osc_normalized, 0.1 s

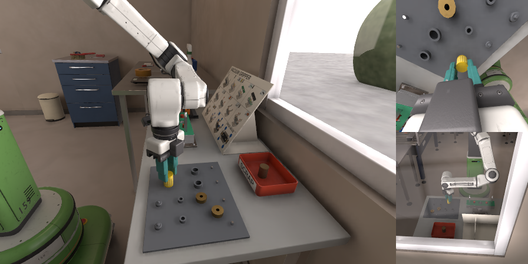R 560 -223 49, 0 0 -100, -68 -73 0, 26. Base. Camera 564 -649 395, 16 88 -45, 99 -16 3

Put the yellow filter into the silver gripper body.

[0.001, 0.000, 0.049, 0.000, 0.000, -0.014, 1.00, 0.000, 0.000, 0.000]
